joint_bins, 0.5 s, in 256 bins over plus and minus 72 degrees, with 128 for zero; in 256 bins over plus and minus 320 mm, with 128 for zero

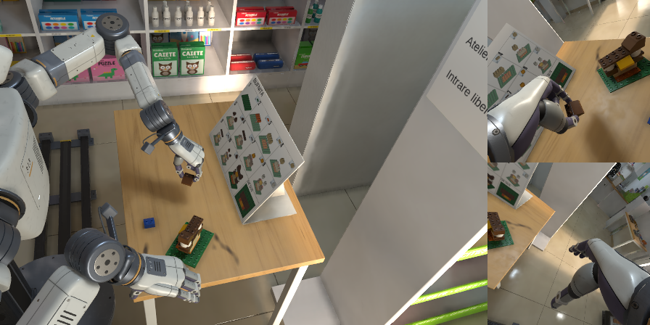R joints 119 93 -89 137 -95 84 -136, 390 -345 267, 0 0 -100, 100 0 0, 96, tips 15 -12 123, 21 106 124, 4 106 125, -13 107 122, -28 104 102. L joints 102 41 -110 119 59 -52 60, 512 73 113, 0 0 -100, -86 51 0, 15, tips 15 -25 124, 16 -66 125, 6 -45 63, -10 -42 56, -22 -42 51. Torso joints 560. Base. Camera 364 -708 1035, 26 64 -72, 96 -25 12

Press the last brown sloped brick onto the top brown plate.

128 128 128 128 129 129 128 255 128 128 128 128 128 128 128 128 128 128 128 128 128 128 128 128 95 134 109 135 126 132 0 128 128 128 128 128 128 128 128 128 128 128 128 128 128 128 127 128 128 128
